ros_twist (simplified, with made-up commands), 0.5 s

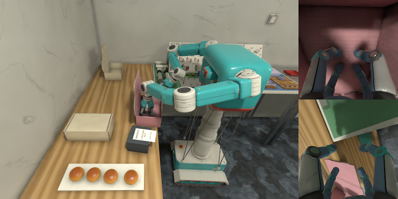R 408 -174 23, 56 -16 -81, -31 87 -38, 65, tips 0 -39 123, 39 0 123, 0 39 123, -39 0 123. L 516 129 15, 1 -1 -100, 73 68 0, 34, tips 0 24 123, 25 0 123, 0 -24 123, -25 0 123. Base. Camera 500 903 692, 1 -81 -59, -100 -3 3

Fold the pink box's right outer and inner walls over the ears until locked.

right_twist: {linear: {x: 0.044, y: -0.002, z: -0.015}, angular: {x: 0.01, y: -0.07, z: 0.02}}
right_gripper: {position: 0.065}
right_thumb: {thumb_x: 0.000, thumb_y: 0.000, thumb_z: 0.000}
right_index: {index_x: 0.000, index_y: 0.000, index_z: 0.000}
right_middle: {middle_x: 0.000, middle_y: 0.000, middle_z: 0.000}
right_ring: {ring_x: 0.000, ring_y: 0.000, ring_z: 0.000}
left_twist: {linear: {x: 0.000, y: 0.000, z: 0.000}, angular: {x: 0.00, y: 0.00, z: 0.00}}
left_gripper: {position: 0.037}
left_thumb: {thumb_x: 0.000, thumb_y: 0.000, thumb_z: 0.000}
left_index: {index_x: 0.000, index_y: 0.000, index_z: 0.000}
left_middle: {middle_x: 0.000, middle_y: -0.002, middle_z: 0.001}
left_ring: {ring_x: 0.002, ring_y: 0.000, ring_z: -0.002}
cmd_vel: {linear: {x: 0.000, y: 0.000}, angular: {z: 0.000}}
